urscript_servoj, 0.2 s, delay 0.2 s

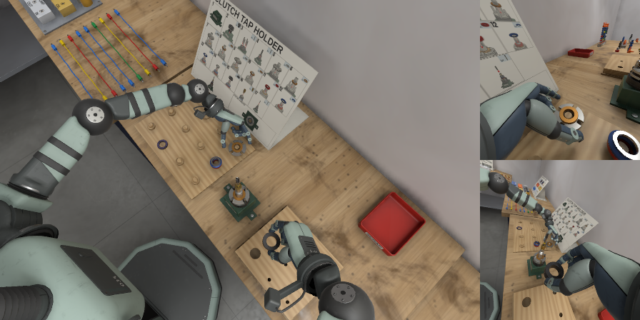R joints 170 66 38 107 54 -50 -55, 403 -253 270, -25 37 -90, 83 56 0, 17, tips 13 19 104, 13 60 106, 5 38 53, -8 37 47. L joints 94 16 48 47 -12 -54 -26, 606 18 37, -48 -53 -70, -73 68 -1, 48, tips 13 2 104, 12 -81 105, 6 -36 62, -8 -34 55. Torso joints 638. Base. Camera 325 -253 847, 28 26 -93, 63 -77 -3
servoj([2.9652, 1.1446, 0.6689, 1.8729, 0.9510, -0.8746, -0.9628]) # right
rq_move(202) # right
set_thumb([0.013, 0.019, 0.104]) # right
set_index([0.013, 0.060, 0.106]) # right
set_middle([0.005, 0.038, 0.053]) # right
set_ring([-0.008, 0.037, 0.047]) # right
servoj([1.6447, 0.2784, 0.8410, 0.8247, -0.2095, -0.9494, -0.4599]) # left
rq_move(103) # left
set_thumb([0.013, 0.002, 0.104]) # left
set_index([0.012, -0.081, 0.105]) # left
set_middle([0.006, -0.036, 0.062]) # left
set_ring([-0.008, -0.034, 0.055]) # left
set_torso([0.638])
set_base([0.000, 0.000, 0.0000])

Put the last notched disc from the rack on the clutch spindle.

rq_move(248) # right
set_thumb([0.015, 0.039, 0.098]) # right
set_index([0.016, 0.039, 0.099]) # right
servoj([1.6156, 0.2708, 0.8357, 0.8249, -0.2194, -0.9261, -0.4729]) # left
set_thumb([0.013, 0.003, 0.104]) # left
set_index([0.013, -0.080, 0.105]) # left
set_middle([0.006, -0.036, 0.063]) # left
set_ring([-0.008, -0.033, 0.056]) # left
set_base([0.000, 0.000, 0.0001])
